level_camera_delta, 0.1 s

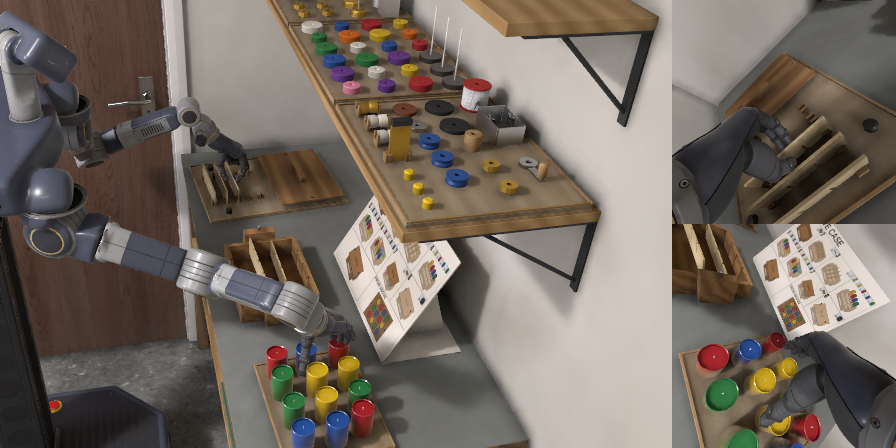R 24 1078 1130, 0 100 0, 55 0 84, 96, tips 15 -12 123, 21 106 124, 4 106 125, -13 107 122, -28 104 102. L -245 1154 1927, 0 100 0, -98 0 -18, 17, tips 15 -31 124, 23 -63 125, 6 -62 125, -10 -40 66, -22 -39 60. Base. Camera 2026, 3 56 83, 100 -5 0

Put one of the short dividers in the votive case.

R500500500t500500500 L500502500500500500499t500499500i500500500m500500500r500500500l501500500 B500500500
